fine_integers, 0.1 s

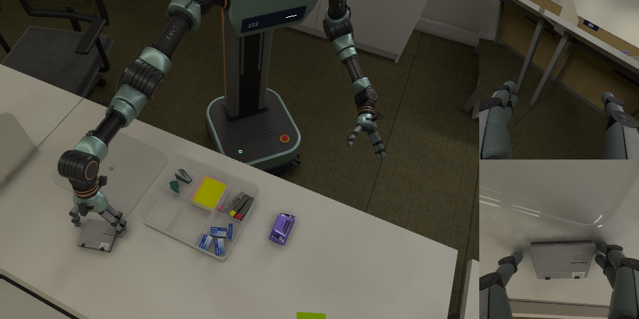R 573 -701 768, 23 -13 -96, 49 87 0, 113, tips 0 -66 145, 12 65 146, -12 64 147. L 510 254 599, 88 -46 -14, -36 -83 43, 126, tips 0 75 145, 12 -74 147, -12 -74 147. Camera 1078 -468 1756, -50 19 -85, 33 94 1
57340,-70145,76848,7244,27886,-932,11312,0,-6561,14528,1151,6483,14628,-1152,6438,14652,50981,25444,59915,20139,-355,15581,12610,0,7515,14544,1151,-7410,14652,-1152,-7410,14652

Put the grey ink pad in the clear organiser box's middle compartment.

57366,-70158,76743,7247,27898,-990,9439,0,-5361,14528,1152,5383,14628,-1152,5388,14652,51001,25433,59902,20127,-352,15589,12610,0,7516,14543,1151,-7410,14652,-1152,-7410,14652
